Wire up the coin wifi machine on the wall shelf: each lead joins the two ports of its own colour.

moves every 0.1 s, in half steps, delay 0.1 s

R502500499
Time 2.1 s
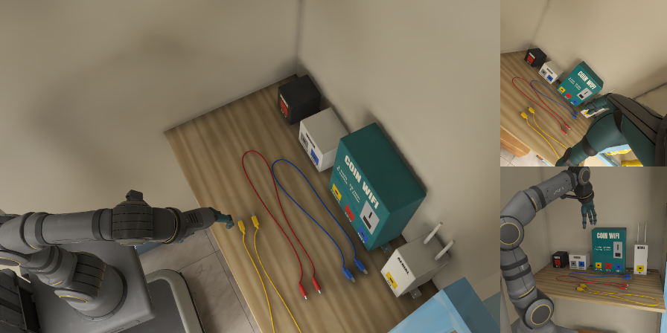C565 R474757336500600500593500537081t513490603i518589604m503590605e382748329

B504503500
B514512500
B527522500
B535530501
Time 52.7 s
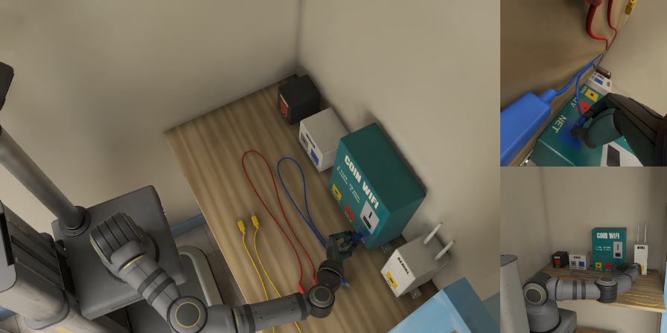C565 R563843359584531544454499589000t515533603i513554606m505537553e460817304

R527500507
R528500509
R529500511
R520500507
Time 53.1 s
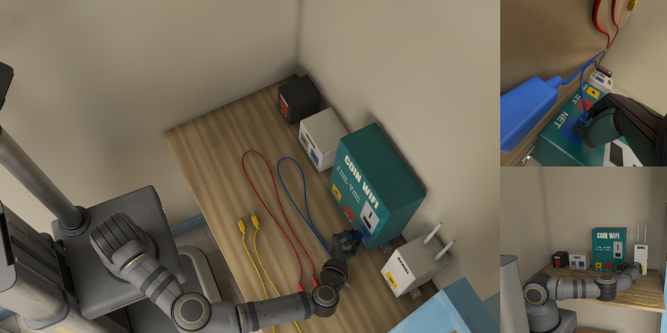C565 R566843360584531544454499589000t516536601i512557606m505538553e463817307

R516500504
hold
R514500504
hold
hold
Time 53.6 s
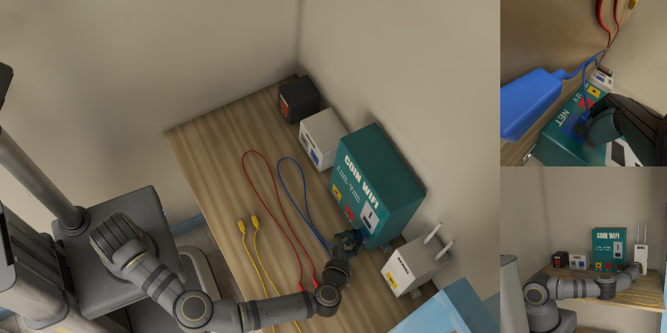C565 R566843360584531545453499588000t516537601i512558606m505538553e463817308

R511502503
R509502499t504532477
R511502498
R512504500
R517504502
R522502506
hold
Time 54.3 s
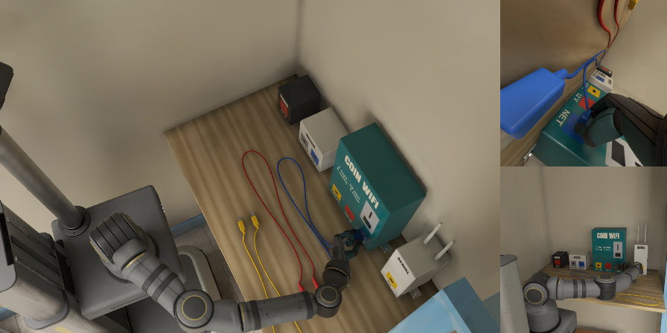C565 R566843359584531545453499588000t516538601i512559606m505538553e464817308

hold
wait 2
R518504503
R517504502
hold
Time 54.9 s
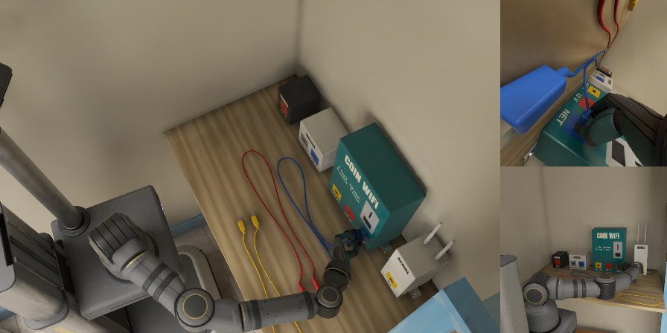C565 R567843359583531546452499588000t516539600i512560606m505538553e464817309

R519504501
R523504503
R529504506
R530504504
R532504503
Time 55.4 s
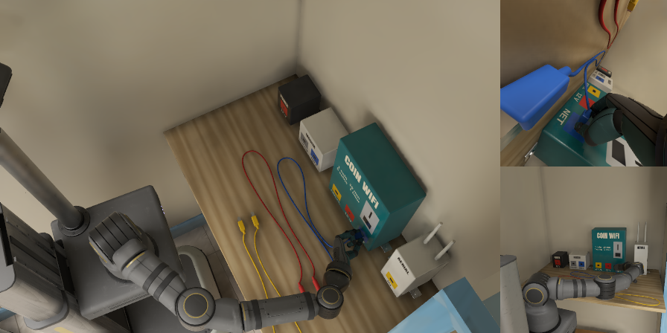C565 R567843359583531546452499588000t516541600i512561606m505538553e465818310

R530506504
R527508507
R526510508t503527480
R523508512
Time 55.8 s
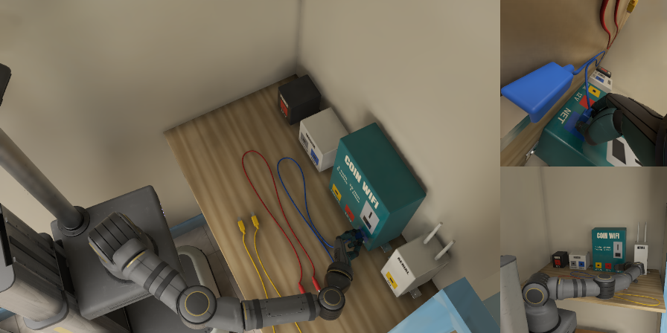C565 R567843359583531547451499587000t516542599i512563605m505538553e466818311

R522508515
R522504515
R522502515
R522500515
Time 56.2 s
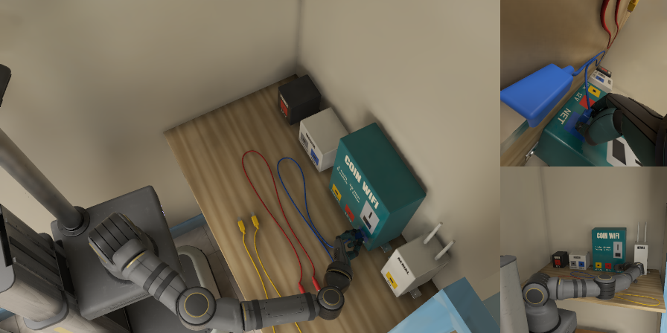C565 R567843359583531546452499588000t515541600i512562605m505538553e465818310

R523498512
R527496510
R527496507
R526498506
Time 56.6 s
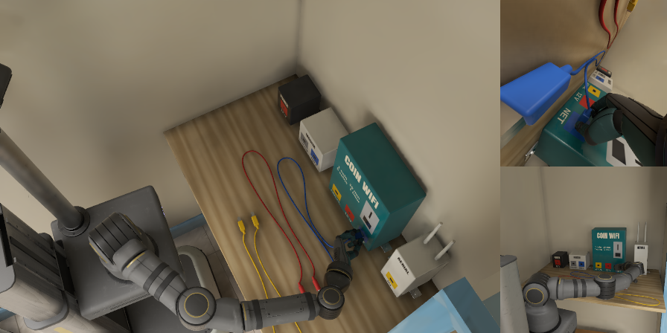C565 R567843359583531546451499587000t516541600i512562605m505538553e465817310

R526502508
R525504511
hold
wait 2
R515502505500504500500t501515491i504468490
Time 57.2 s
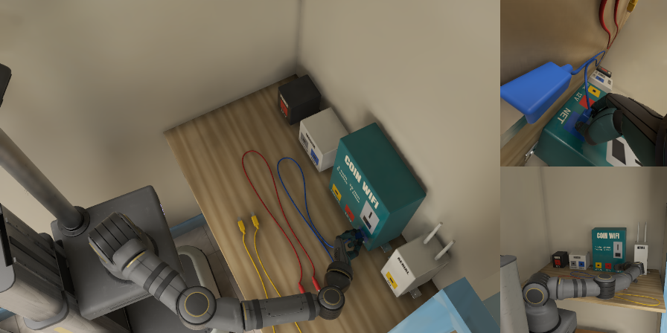C565 R567843359583531546451499587000t516542600i512562605m505538553e465818310

R505498501500500500500t501500500i500499500
R503500501t499501500
Rt496495503i496497499m500498509
Rt498505499i501482496m500498508
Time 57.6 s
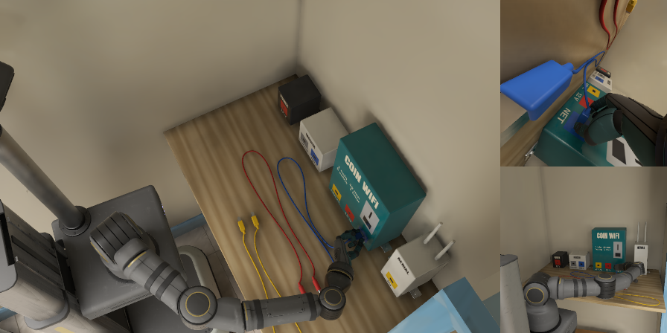C565 R567843359582531547450499587000t516539601i513564606m505537555e465817310

Rt501520489i504467488m500499504
Rt505533475i506459478m500500498
R503500498t504529481i505466484
R498498497498502501500t502522487i504472489m500500497
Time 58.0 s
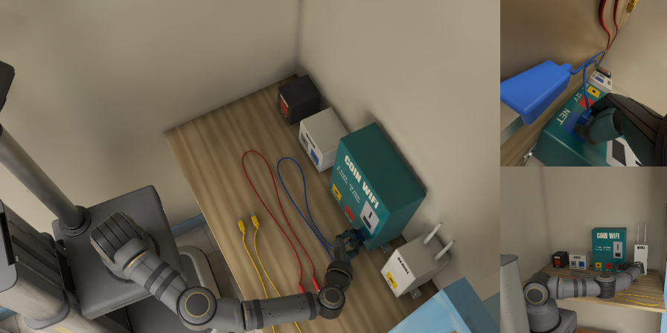C565 R567843359582531547451499587000t515538602i513560605m505536558e465817310

R488498495498502504500t501517491i503477493m500500497
R478498494496504505500t500512494i502483495
R471498494495504507500t500508496i502488497m500500498
R465498495493504508500t500505498i502492498m500501498
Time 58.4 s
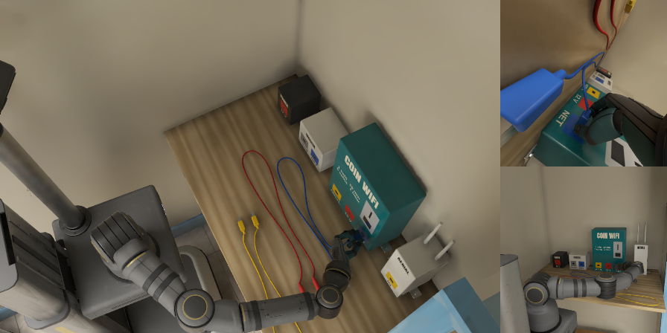C565 R565843359583533546452499588000t514537602i513560605m505536555e463816308

R466498497493504511500t499503499i501494499
R470498496494504510500t500508497i501492499
R476500498495504507500t501516492i501485496
R483500498t503519490i502482495
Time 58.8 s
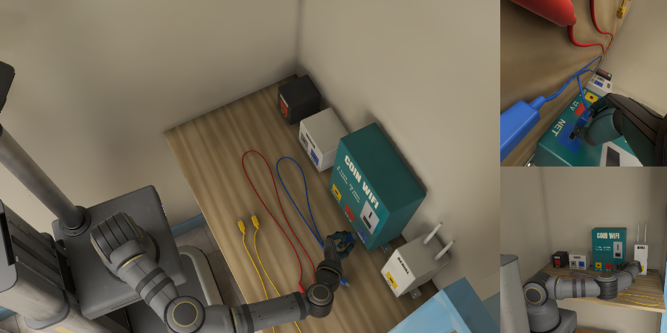C565 R560843358582540542454500589000t513536602i513560605m505537554e458812302

R488500500t503516493i502483496
Rt502513494i502484496m500501499
hold
Rt501511496i501487497
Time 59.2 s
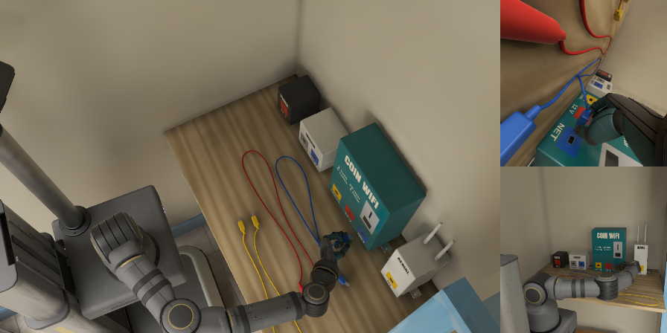C565 R558843357582541541455500589000t514537602i514560605m505538553e457811301

Rt501508497i500490498
Rt501507497i500492498
Rt500504498i500494499
R506500499502500499500t501509496i501491498m500500501
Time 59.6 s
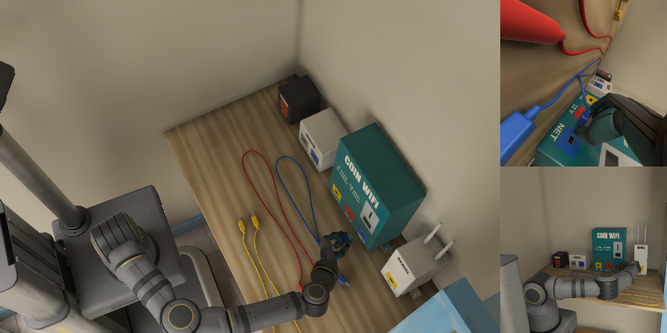C565 R558843357582541541455500589000t514536603i513560605m505538553e457811301

R514500497503498494500t502514494i502487497
R520502495506498490500i502486497
R523502496507498489500t502514494
R523502500m500500499
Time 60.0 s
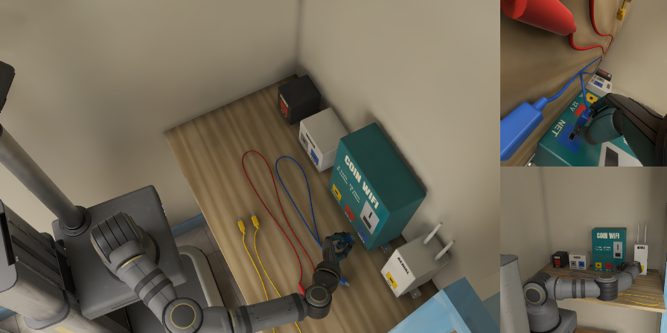C565 R561843357583536543454500589000t514538602i514561606m505538553e458814302

R524500505503500494500
R520500507
hold
hold
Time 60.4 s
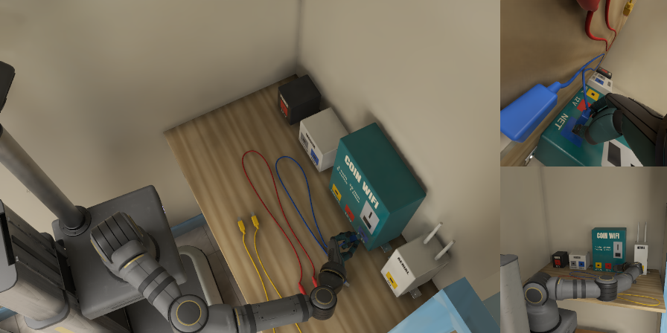C565 R564843358584533544454500589000t514538602i514561606m505538553e461816305

hold
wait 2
R503500501
R507500500
R511500503
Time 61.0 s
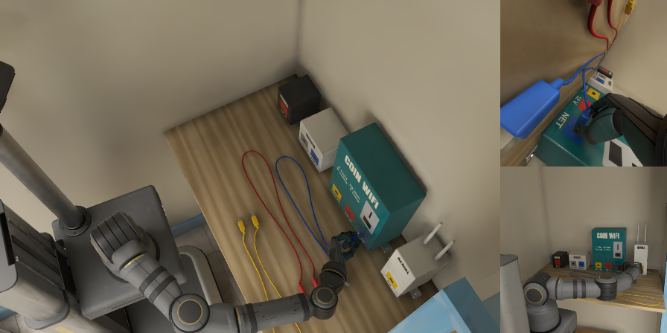C565 R564843358584533544454500589000t514538602i514561606m505538553e461816305

R512500505
R507500505
R504500507
R507500508
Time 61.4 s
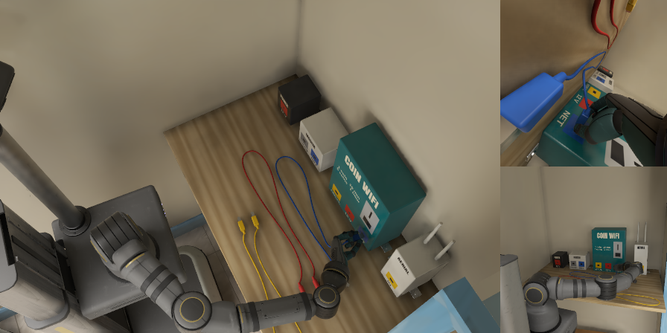C565 R565843358584533544454500589000t515538602i514561606m505538553e462816307

R508500507
R511500507
R513500506
hold
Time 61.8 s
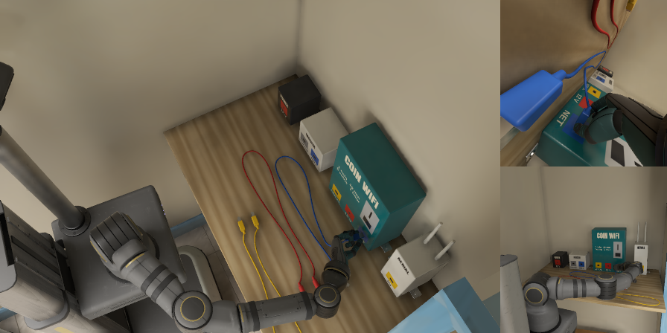C565 R566843358584533544454500589000t516539602i514562606m505538553e463816307

R511502507500500500500
R510502506
Ri501483496
hold
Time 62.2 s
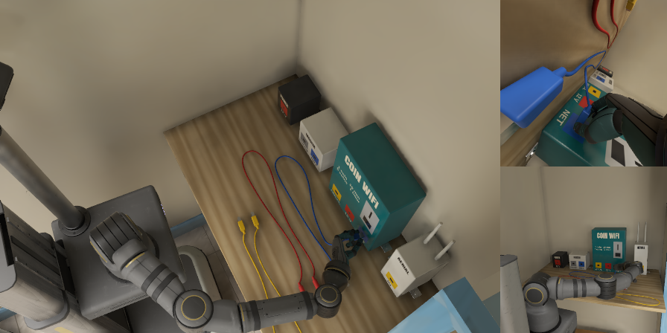C565 R566843359583533544453500588000t517540602i514562606m505538553e463816308

hold
hold
R506502503t498511495
R504502502
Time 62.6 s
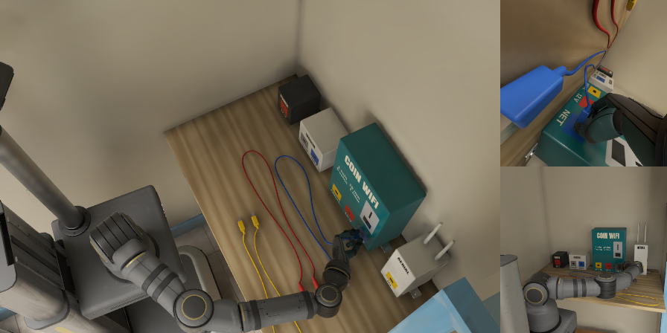C565 R566843359583533544453500588000t517540601i513562606m505538553e463816308

R501502502
R498502501
R498500501
R498500501
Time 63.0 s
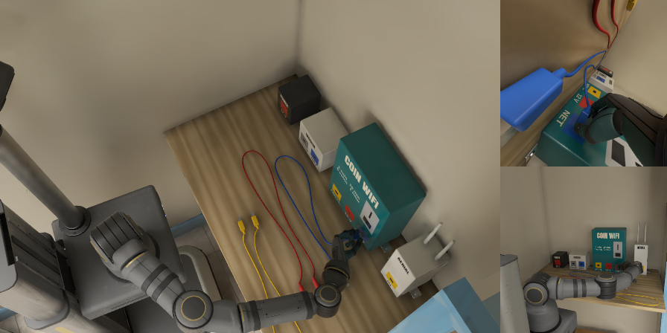C565 R566843359584533544454500589000t515539602i513562606m505538553e463816307

hold
hold
R500500500
hold
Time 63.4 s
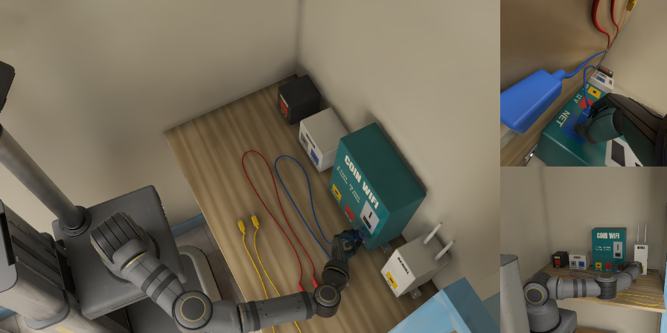C565 R566843359584533544454500589000t515539602i513562606m505538553e463816307

Rt498512494
hold
R500500500500496500500
R503498498499488503500
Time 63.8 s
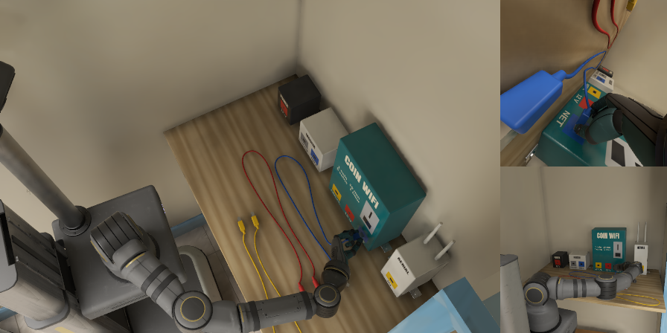C565 R566843359583533544453500588000t513539602i513562606m505538553e463816307

R505498497498480504500
R507498496497476506500
R508498498496476505500
R506498499498480504500
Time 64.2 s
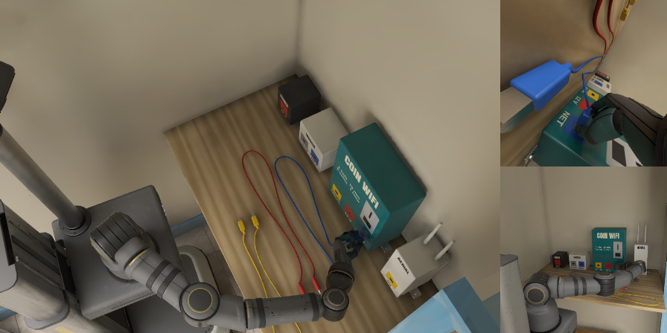C565 R566843358577536553443500582000t513539602i513562606m505538553e468816314

R507498500499486503500t502512494
R506498503
R507500505
R507500505
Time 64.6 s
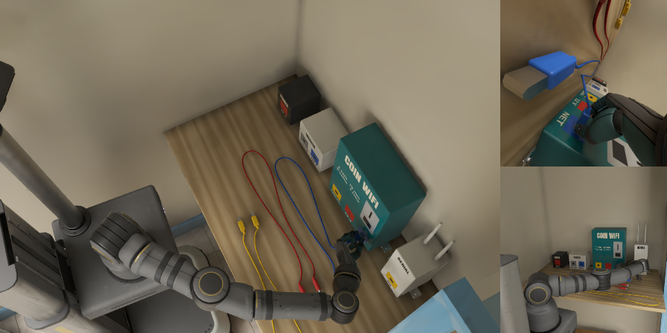C565 R567843358573537557438499579000t514539602i513562606m505538553e472816321

R507500505
R507500505
hold
hold
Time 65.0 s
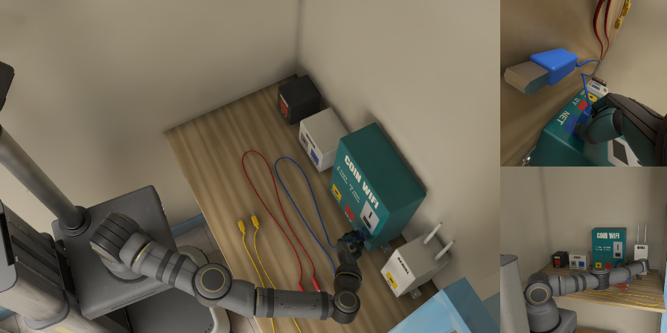C565 R567843359573537558438499579000t514540601i513562606m505538553e473816323

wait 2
R507500505
hold
R509502504
R509502504
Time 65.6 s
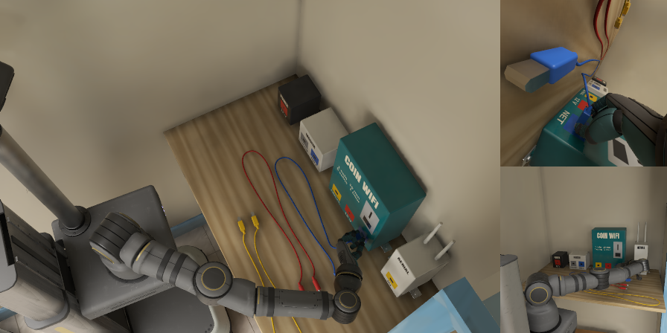C565 R567843359573537558438499579000t515540601i513562606m505538553e474816324

hold
R507500505
hold
hold
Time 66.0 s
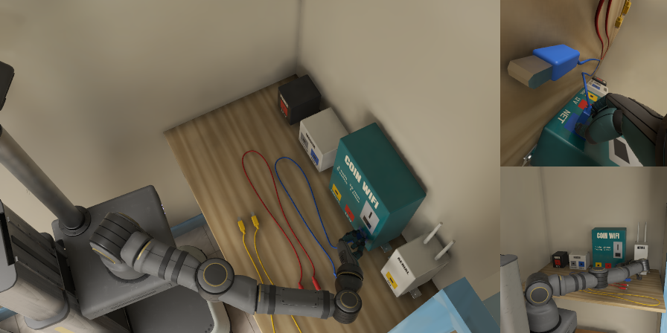C565 R568843359573537558438499579000t515540601i513563606m505538553e475816326

hold
R504500502t500505498i501491499
R501500502t499500500i500499500
Rt500499500i500501500
R499500503t500498500i500501500
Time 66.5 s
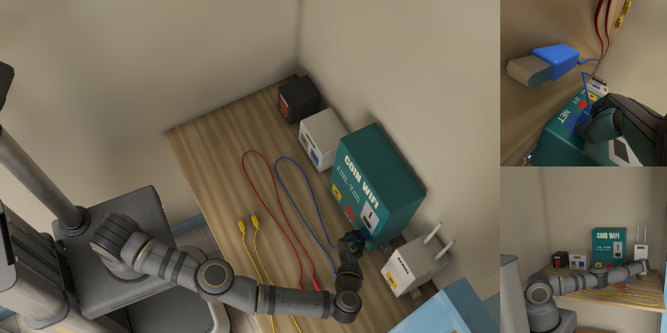C565 R568843359573537558438499579000t515540601i513564606m505538553e474816325

Rt500497500i500501500
R499500503t499497501i500502500
R498500504t498483502i500506499m500499504
R499500505t498475503i500504500m500498506
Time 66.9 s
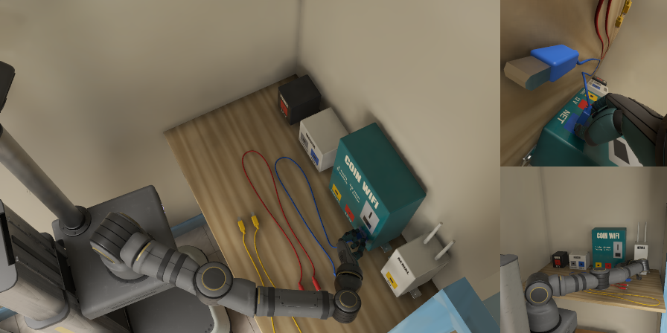C565 R568843359573537557438499579002t515538601i513566606m505538553e473816323

R499500505t498471503i500501500m500498506
R500500504t497471502i500497500m500500505
R503502505t496472501i500495500m500500504
Rt495474501i500495500
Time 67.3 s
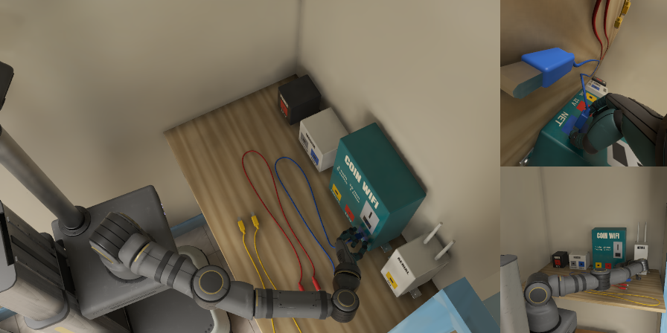C565 R566843359573537558438499579018t516521602i513568606m505536560e472816321

Rt494476500
Rt492478500
Rt491479500
hold
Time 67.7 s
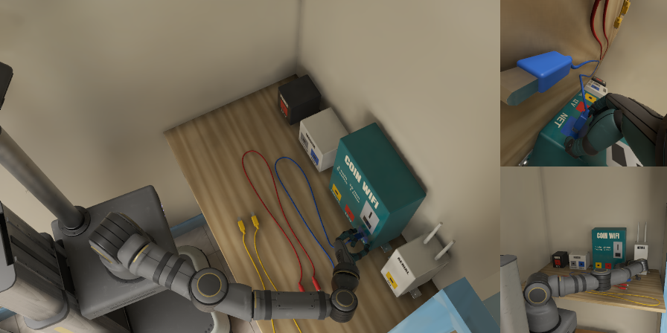C565 R566843359573537557439499579023t517514603i513564606m505536562e472816320

Rt490481499
Rt489482499
Rt489483499
Rt488484499
Rt488485499
Rt489483498i500498500
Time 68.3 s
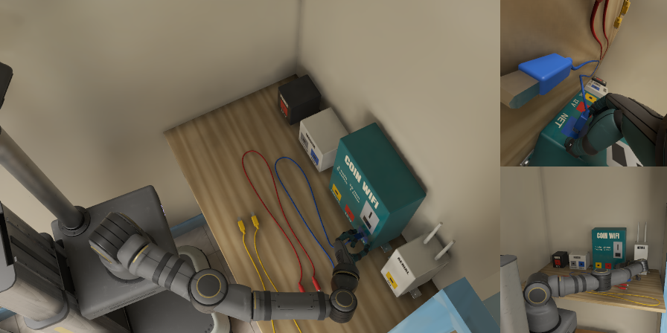C565 R566843359573537557439499579022t516515604i513564606m505536562e472816319

R505500509t495496501i500496500
R497500506499500498500t497503501
R489500504499506498500t497498501i500496499
R477502504498512501500t497504500i501490498m500500498
R468500500500518500500t499512498i502483496m500500497e439498422
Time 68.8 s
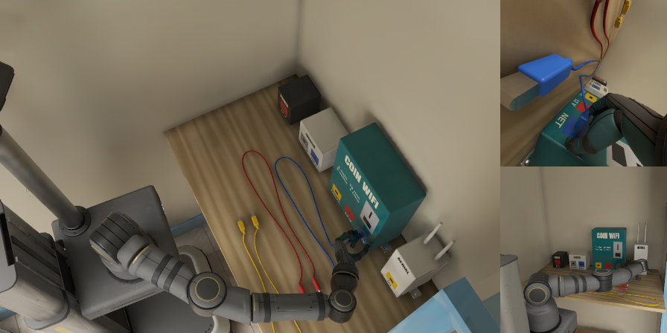C565 R566843359574537556440499580020t515515604i513560606m505536562e470815317

R462500494500524500500t500514497i502484495
R466498492500522500500t500513497i501487496m500500497
R471498494500518500500t499496501i498513502m500500502
R479498496500512500500t499494502i498516503m500500504
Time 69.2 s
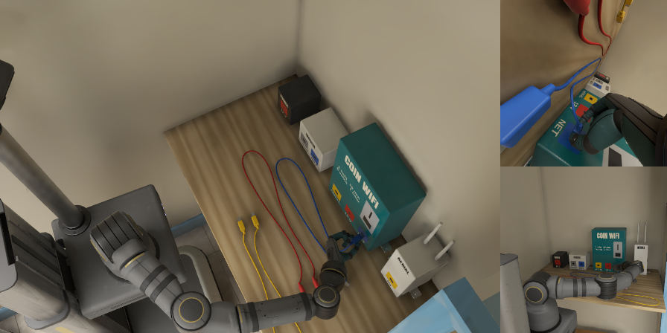C565 R560843358581538546451500587006t513523603i514548603m505536558e459814303

R485500497i498516503
R493500500500504500500t500498501i500504501
Ri500498500
Ri501496499
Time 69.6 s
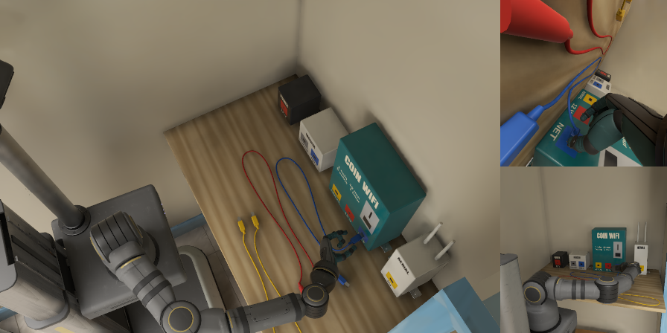C565 R558843358582538542454500589019t512518605i512564606m505536562e456814301

hold
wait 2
Rt500505499i499497500
Rt500507499i499496500
Ri500496500
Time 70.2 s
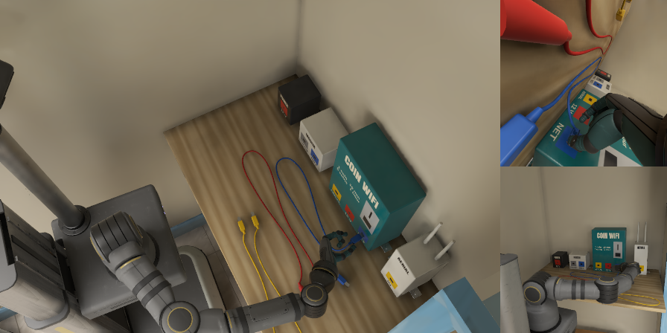C565 R558843358583538542455500589014t512521605i513559605m505536562e456814301

Rt500504500i500495500
Rt500503500i500495500
Rt500503500i500495500
Rt500504500i501495500
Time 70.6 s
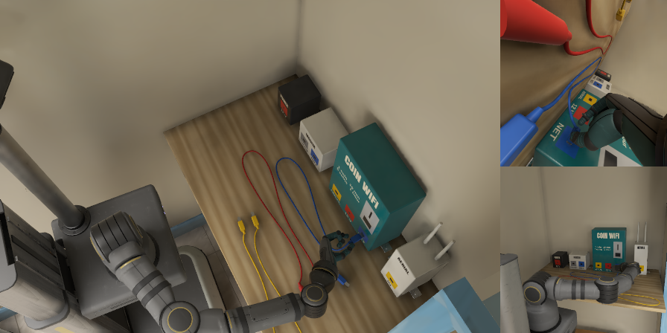C565 R558843358583538542455499589006t513526604i513553605m505536562e456814301

Rt500504500i501495500
Rt500504500i501495500
Rt500505500
Rt500505500i499500500
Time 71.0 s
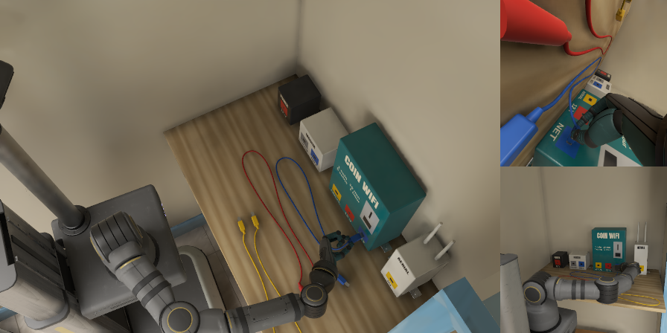C565 R558843358583538542455499589000t513529605i514548606m505536562e456814300

Rt500502499i500498499
Rt500508497i501490497m500500499
Rt501514494i503483493m500500497
Rt502519492i504481491
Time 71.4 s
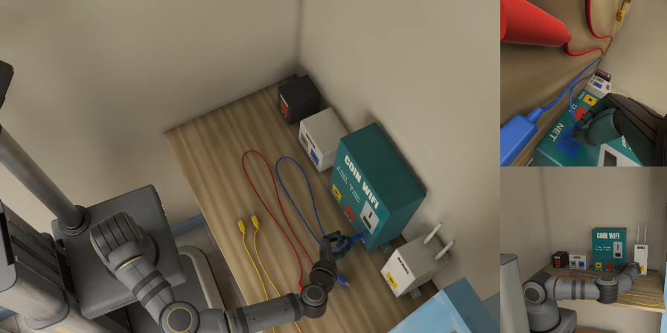C565 R558843358583538542455499589000t513531604i514546605m505536562e456814300

Rm500500497
Rt501517494i503483493m500500497
Rt502518493i504481492
Rm500500497
